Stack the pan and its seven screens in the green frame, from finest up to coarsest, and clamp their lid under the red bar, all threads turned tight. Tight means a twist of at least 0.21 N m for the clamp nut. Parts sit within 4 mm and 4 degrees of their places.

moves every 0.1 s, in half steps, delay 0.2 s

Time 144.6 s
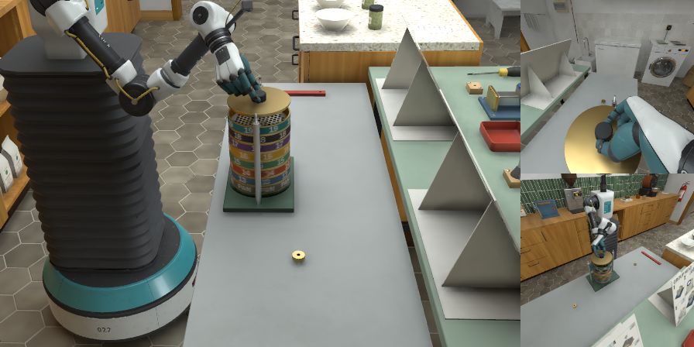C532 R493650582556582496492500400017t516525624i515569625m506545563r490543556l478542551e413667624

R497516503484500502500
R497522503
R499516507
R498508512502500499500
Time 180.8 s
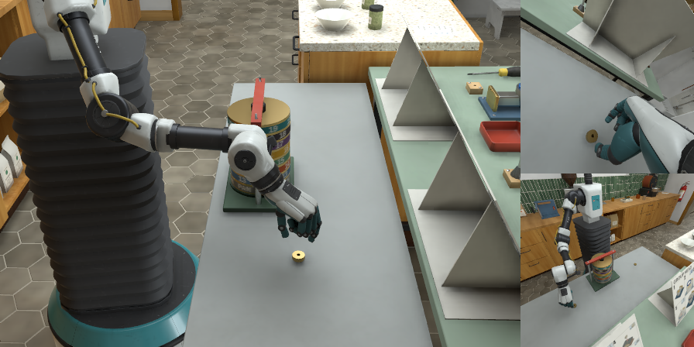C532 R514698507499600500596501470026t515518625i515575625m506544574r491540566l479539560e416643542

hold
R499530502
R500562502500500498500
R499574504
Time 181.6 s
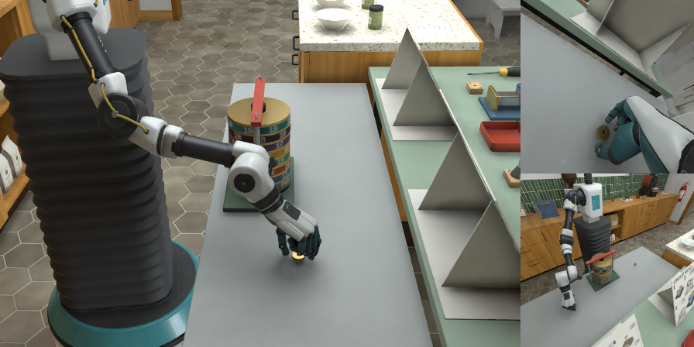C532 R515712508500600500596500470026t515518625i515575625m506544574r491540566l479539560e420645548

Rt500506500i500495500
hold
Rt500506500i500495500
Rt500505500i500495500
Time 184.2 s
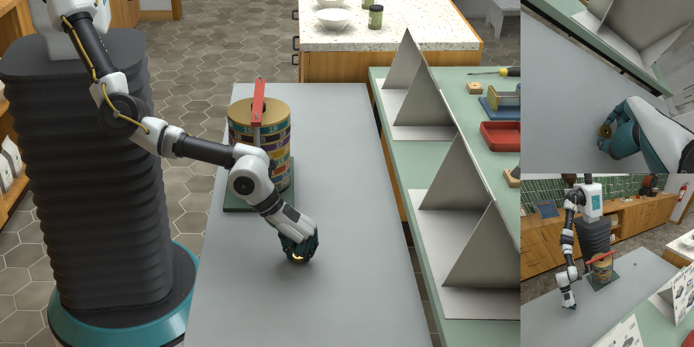C532 R515712507500600500595500470011t515529624i516565625m507545562r490542556l478542551e421645548

R506406517500482500500
R508412531502470500500
R514422540500460500500
R515430544500456500500
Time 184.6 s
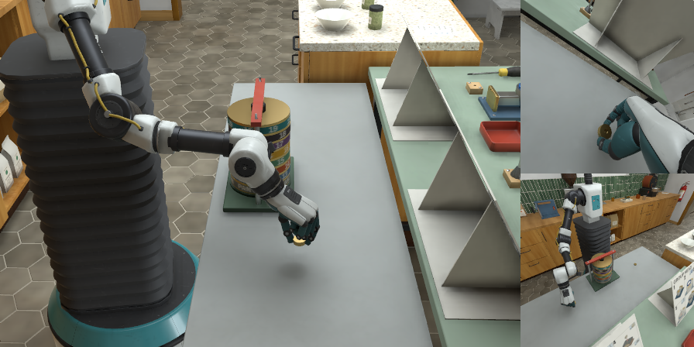C532 R515700509500600499597500477011t515529624i516565625m507545562r490542556l478542551e417643544

R515436544500456500500
R515436544502456500500
R515438544502456500500
R515438542502456500500
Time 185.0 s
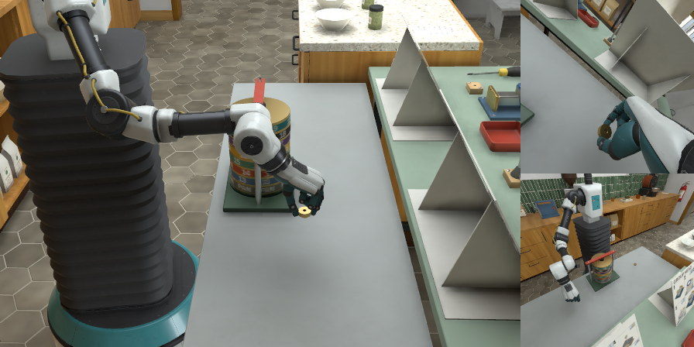C532 R518689516501600499600499502011t515529624i516565625m507545562r490542556l478542551e417639540

R515438544500456500500
R515438542500458500500
R514444538500462500500
R509456529500470502500
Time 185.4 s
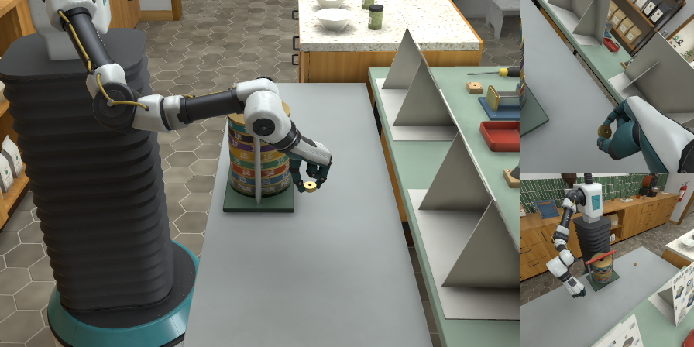C532 R521677524501600500595499531011t515529624i516565625m507545562r490542556l478542551e422635539

R504474517
R500488508502494500500
hold
R496494501500500500500
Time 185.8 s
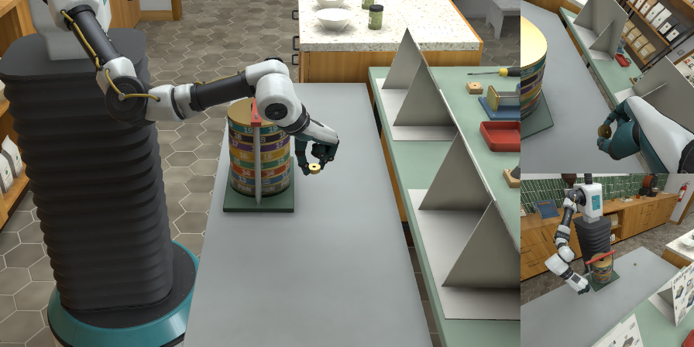C532 R524669530500600500586500550011t515529624i516565625m507545562r490542556l478542551e429632540

hold
hold
hold
hold
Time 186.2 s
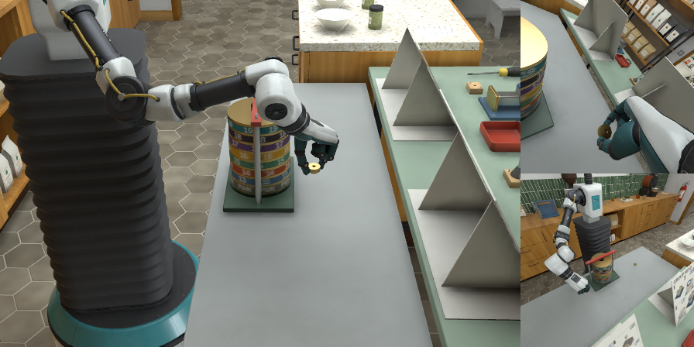C532 R524669530500600500586500551011t515529624i516565625m507545562r490542556l478542551e429632540

hold
B499507494
B496518483
R495494505 B494532471
Rt503520493i502482494r500501500 B492543461
B491551453
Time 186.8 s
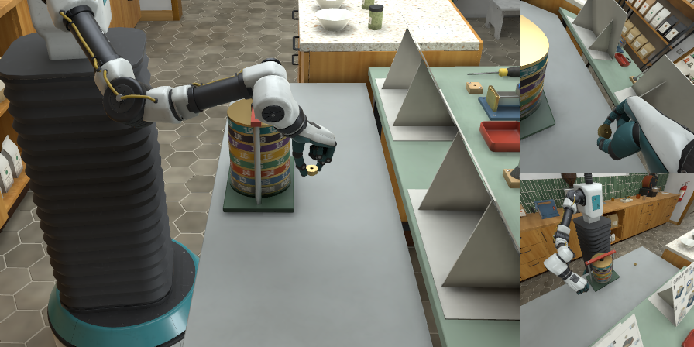C532 R521670529500600501587500549011t515529624i516565625m507545562r490542556l478542551e426632542

B490555449
B490557448
B491554451
B492548456
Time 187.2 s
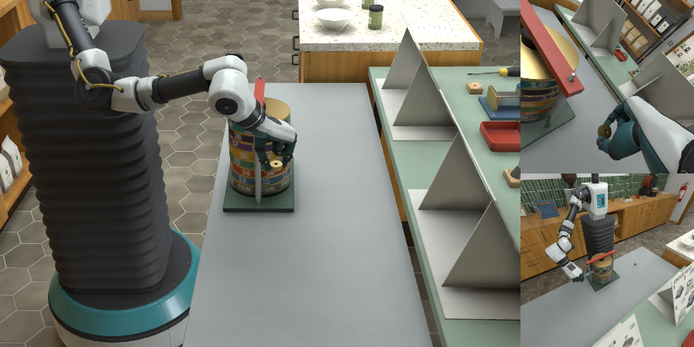C532 R500669533500600500593500537011t516529624i515565625m507545562r490543556l478542551e408632557

B493537465
B495526476
B498512489
hold
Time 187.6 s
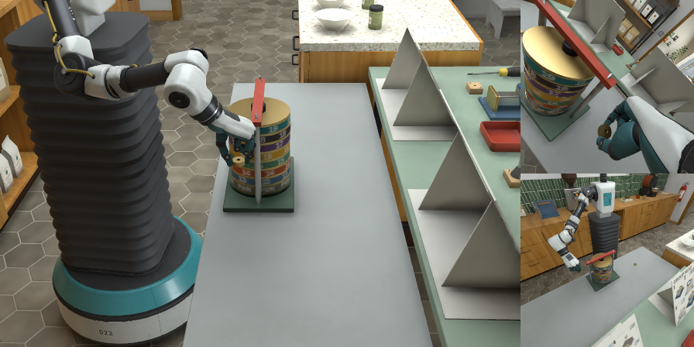C532 R481669538501600500597500525011t517529624i515565625m507545562r490543556l478542551e393632573

hold
Rt500520493i503481494
hold
R498490513
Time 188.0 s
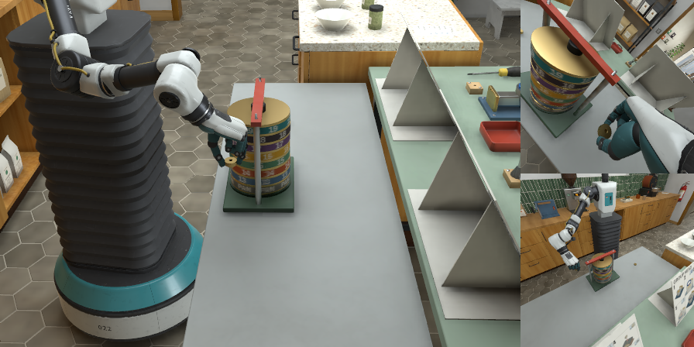C532 R478670538500600500597499523011t517529624i515565625m507545562r490543556l478542551e391632576

hold
hold
hold
hold
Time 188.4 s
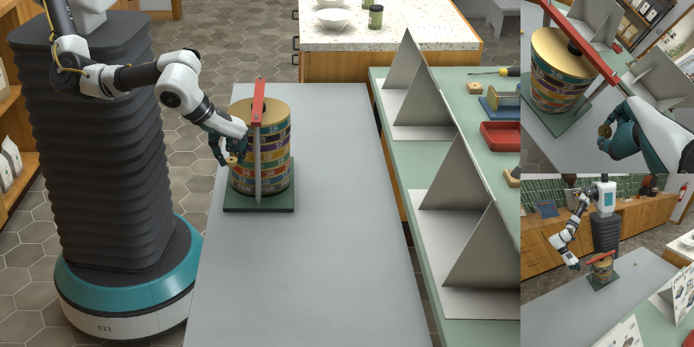C532 R478669539500600500597500523011t515530624i515566625m507545562r490543556l478542551e391632576

hold
R491456517500484500500
R483416529500468500500
R478388537499458498500
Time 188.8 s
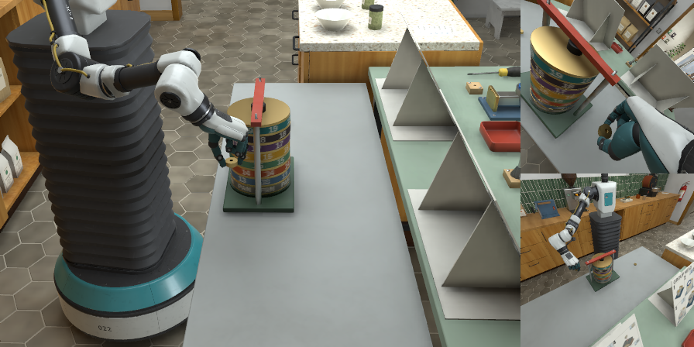C532 R478669538500600500597500523011t515530624i515566625m507545562r490543556l478542551e391632576

R478392537500456500500
R492404537500454500500
R510420536501454502500
R531440535501456502500
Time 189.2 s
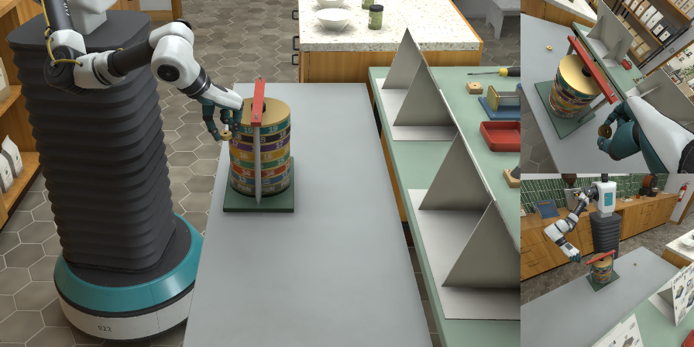C532 R476655543501600500591499542011t515530624i515566625m507545562r490543556l478542551e390626571

R547456535501456502500
R559470537500456500500
R566482535500458500500
R559502532500464500500
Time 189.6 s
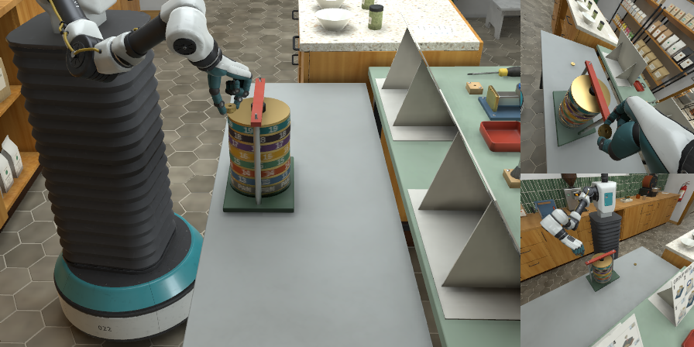C532 R480640550500600500572500570011t515530624i515566625m507545562r490543556l478542551e405620575

R544520527498472501500
R522520517498482501500
R507508508
hold
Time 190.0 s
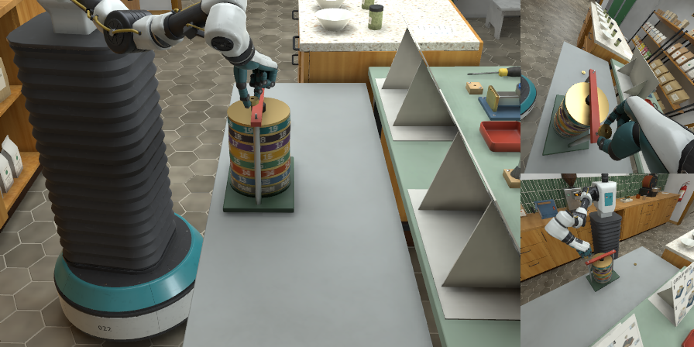C532 R491640555500600501554499584011t515530624i515566625m507545562r490543556l478542551e424608585

hold
hold
hold
hold
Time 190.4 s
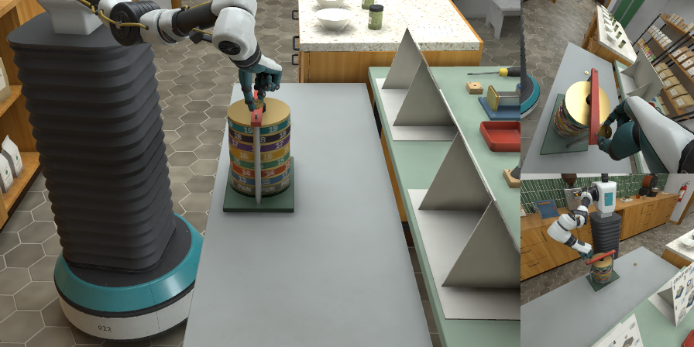C532 R493642556500600500549500587011t515530624i515566625m507545562r490543556l478542551e426605586

R495496508
hold
hold
hold
hold
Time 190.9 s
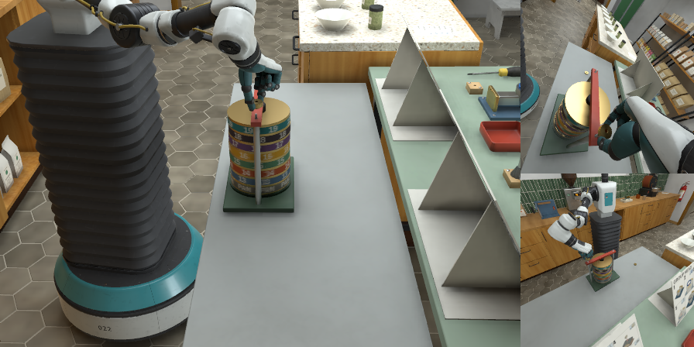C532 R493643557500600500549500587011t515530624i515566625m507545562r490543556l478542551e426606586

R495506503499500498500
R492514502
R492518502
R495512503
R496510505
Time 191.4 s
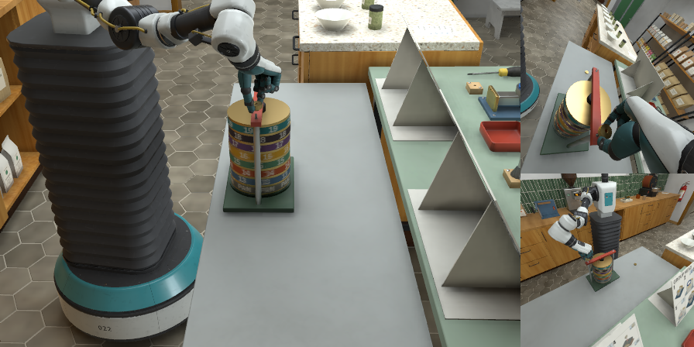C532 R492644556500600500549500587011t515530624i515566625m507545562r490543556l478542551e425608586

R499508505
R498506504
R498504504
R496500505
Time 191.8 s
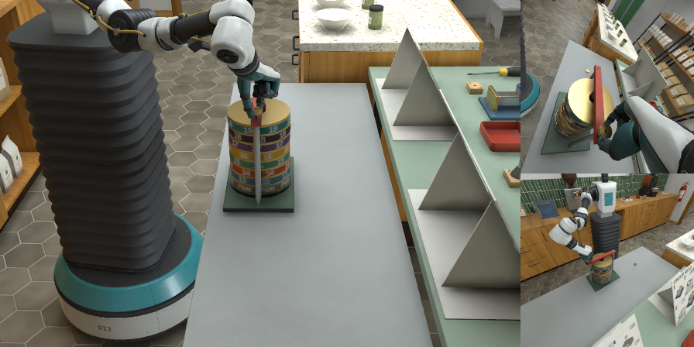C532 R492647556500600500549500587011t515530624i515566625m507545562r490543556l478542551e425609586

hold
hold
hold
R496498505500524500500t503525492i504475491
R496498505500546500500t503526491i505474490
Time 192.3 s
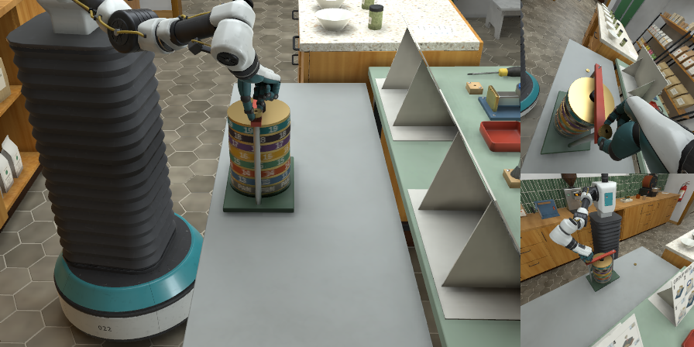C532 R492648556501600500549500587011t514530624i515566625m507545562r490543556l478542551e425609586

R495498503498560501500
R497498502500564500500
R496498505500580500500t507526490i501474489
R496498505500598500500t510530488i500471487
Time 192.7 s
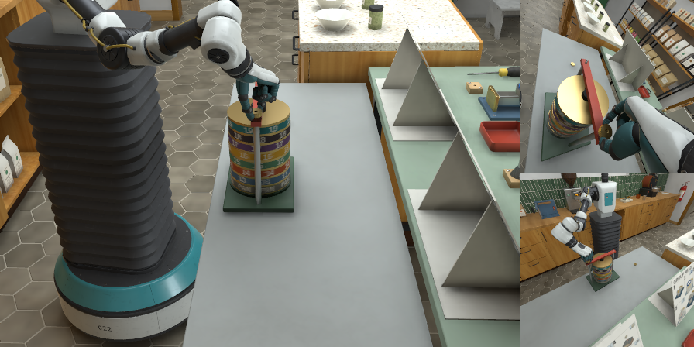C532 R492648556500600499573500569010t511530624i520565625m507545562r490543556l478542551e417619584

R496498505500612500500i500470487
R497498502500620500500t512530488i502470487
R497498502497622499500t511529489i502471488
R497498502498624501500t510526490i502473489
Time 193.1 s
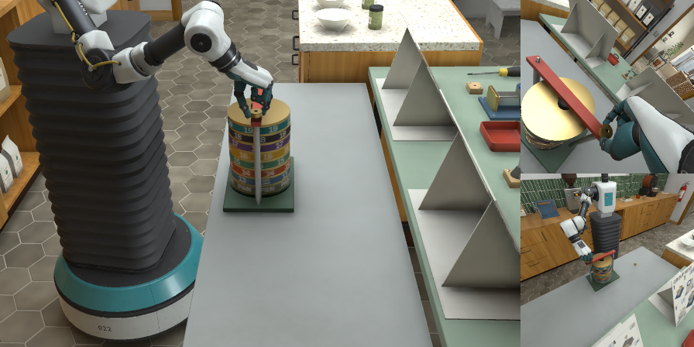C532 R492648557500600500599500510010t511531624i518565625m507545562r490543556l478542551e406632585

R497498502498624501500t507524491i503475490
R495498503498626501500t504521492i504477492
R496498505498626501500t501520493i504479493
R498498504499624503500t499519494
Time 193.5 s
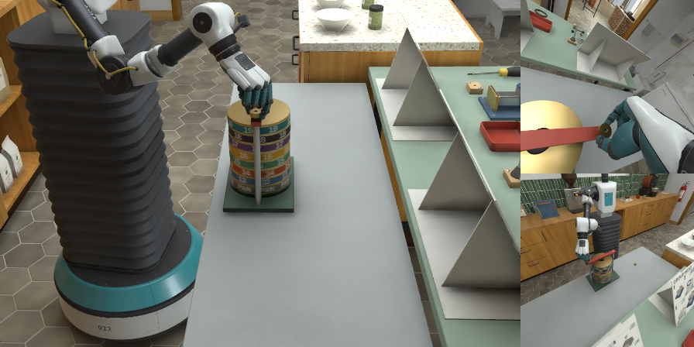C532 R492648556500600501575500434010t519531624i515566625m507545562r490543556l478542551e410641599

R498496504499624503500t499520493i504477492
R497496502499622503500t499521492i503475491
R497496502499612503500t499522492i503475491
R495496503498596504500t499523492
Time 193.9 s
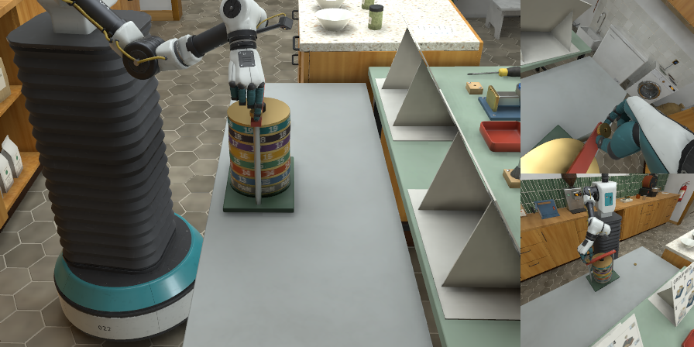C532 R492648557500600501502501400011t519530624i516566625m507545562r490543556l478542551e424636612

R495496503499582503500t500521493i504479492
R495498503498532501500t500509498i502491498
R498498504500470500500t500499500i500501500
R498498504500424500500t500498500i499503500
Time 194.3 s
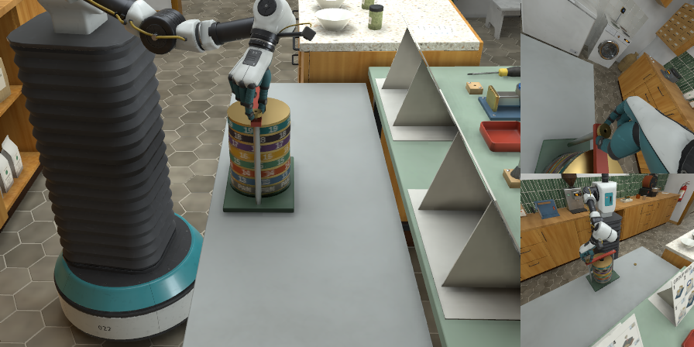C532 R493648556500600501444500417011t519529624i515565625m507545562r490543556l478542551e436620614

R498498504500398500500t499496500i499505500
R499498503500386500500t497494500i500505500m500499504r500498503l501498502
R499496503499378498500t497495500m500498507r500497504l500499503
R498496501499378498500i500501500m500499508r500498506l501498506
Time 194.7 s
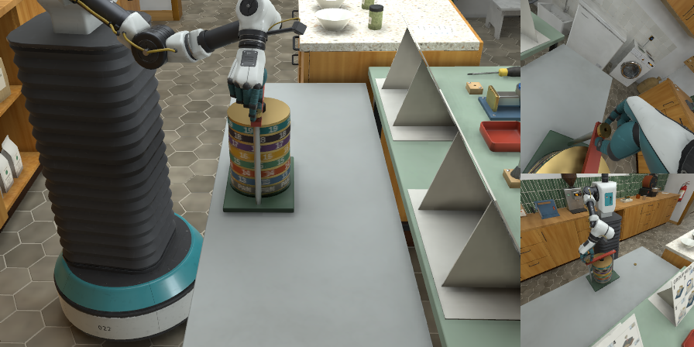C532 R492649557499600501491501400017t519526625i514570625m507545562r490543556l478542551e430630614

R498496501499376498500t498499500i500499500m500500506l500499504
R498494501500376500500m500500505
R499494503500376500500m500500502r500500502l500500502
R498494504502378499500m500500502r500500502
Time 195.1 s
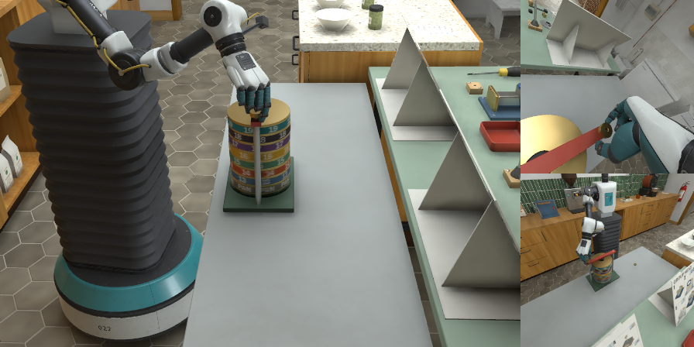C532 R492649556499600500559501419021t516522625i515572625m507544571r490540562l479540556e416641606

R498494504503378498500r500500502
R498494504503378498500r500500502l501500501
R499494503503380498500r500500502
R499494503502386499500t500504500i500496500l500499501
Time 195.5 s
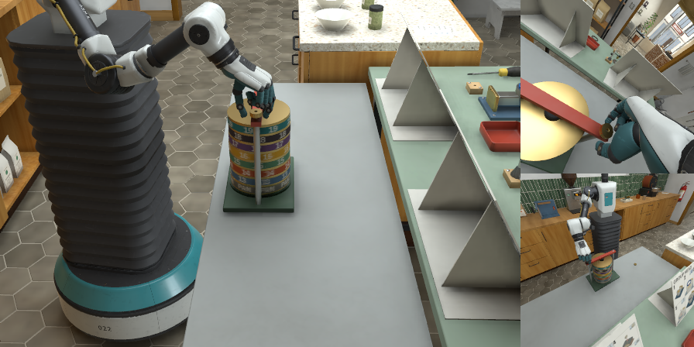C532 R492649557499600499600501498021t515522625i515572625m507543574r490540564l478540558e406637590

R498494501502402499500t500505500i500495500
R499494503502422499500t500505500i500495500l500500501
R498494504502436499500t500502500
R497494502500442500500t500508498i501491498m499500500r500500499l501500499
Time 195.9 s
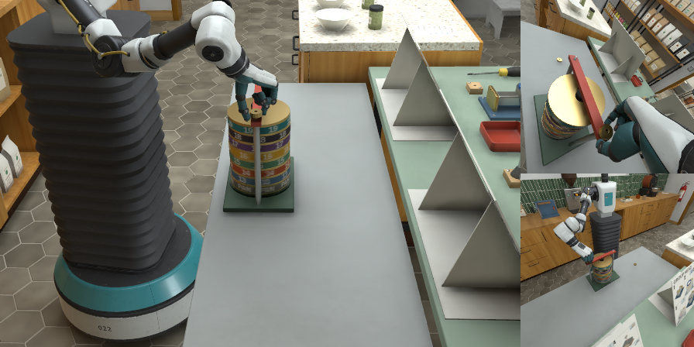C532 R493649556500600499577501564015t515526625i515568625m507543574r490540566l478539559e413624584

R498494504499474498500t501520494i503480494m500500497r500500497l501500497
R498494504499516498500t502528490i505472489
R495496503500548500500t502526490i505475490m500500497r500500497l501500497
R495494503500558500500t502525491i504477491m500500497r500500497
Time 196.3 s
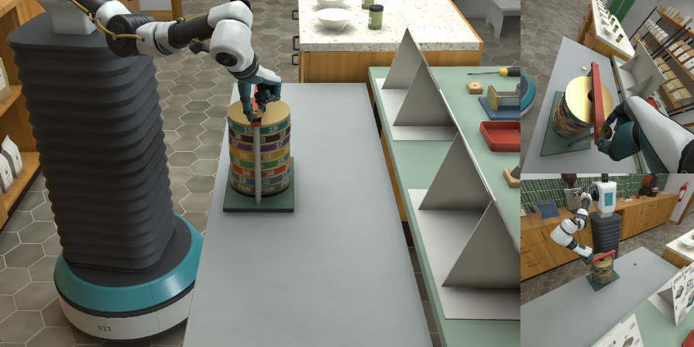C532 R493649556500600500556500583011t516528624i515564625m506543572r490540564l479539558e423612586

R498494504500572500500t503522493i502479492m500500497l500500498
R498494504500590500500t506520494i500480493m500500497r500500497l500500498
R498494504500608500500t505517495i501483494m500500497l500500498
R498496504500618500500t505515496i501486496m500500497r500501497l500501498
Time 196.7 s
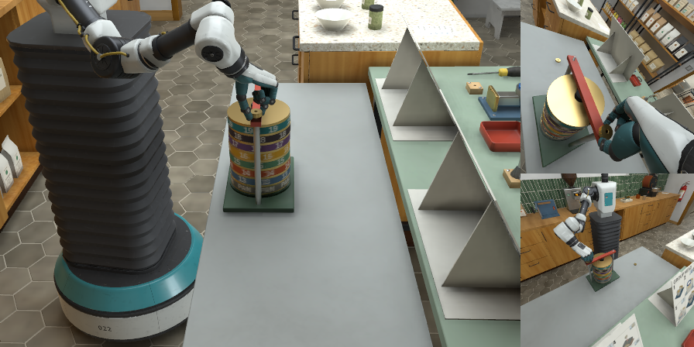C532 R493649556500600500585500552010t513529624i516565625m507543568r490540561l479539555e413624584

R498496504499622498500t504512497i501487496m500500497r500501497l500501498
R498494504497622499500t503510498i502489497
R498494504498622501500t502509498m500501498r500501498l500501499
R498496504499624503500t501508498i501489497l500501499
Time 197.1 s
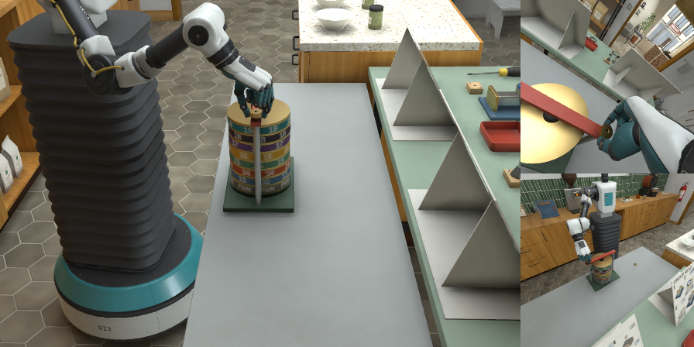C532 R493649557500600500599500487011t515529624i515566625m507543565r490541558l479540553e405637589

R498496504499624503500i501489497m500501499r500501499l500501499
R498496504499624503500r499502499
R498496504499622503500
R497494502498622504500t501509498i502487497
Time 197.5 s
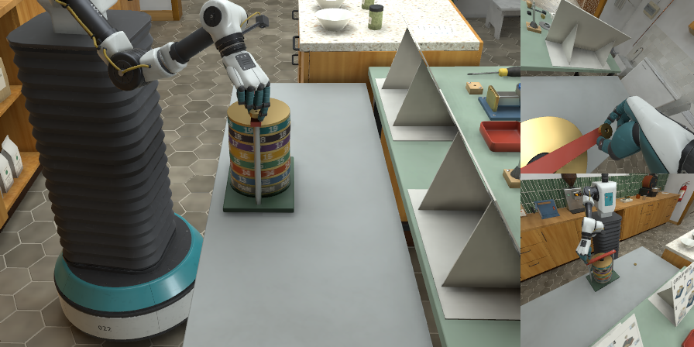C532 R493649556500600501549501413011t516529624i515567625m507545563r490542556l478541551e416641606

R496494505498616504500t501510497i502486496
R496494505498600504500t500512497
R496494505498588501500t500511497i502488497
R496494505500558500500t500507498i501493498
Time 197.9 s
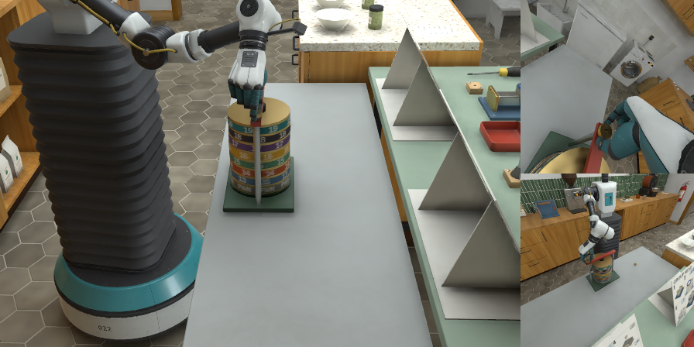C532 R493649556500600501481501402012t517529624i515566625m507545563r489543556l478541551e430630614

R496494505500502500500t500501500i500499500
R496494505501450502500t500498500i500502500
R496496505500416500500t500496500i500504500
R498496504500396500500t499494500i500505500m500500502r500499501l500499501
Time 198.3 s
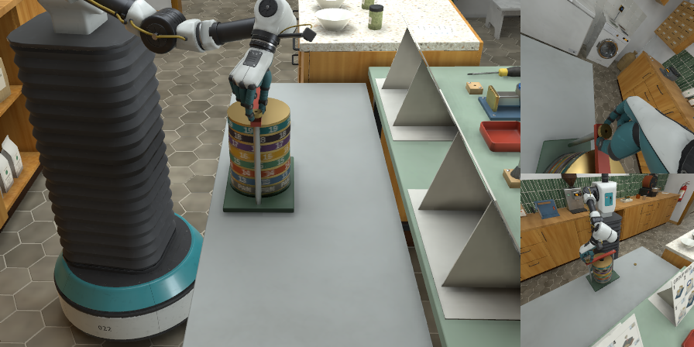C532 R493649556500600500450500413013t517528625i515567626m507545563r489543556l478541551e436619614

R498498501500384500500i500504500m500499506r500499502l501498503
R498496501500380500500t499498500i500502500r500498506l501498505
R498496501500378500500m500500506r500499504
R499496503499376498500t499500500i500499500m500500506r500499507
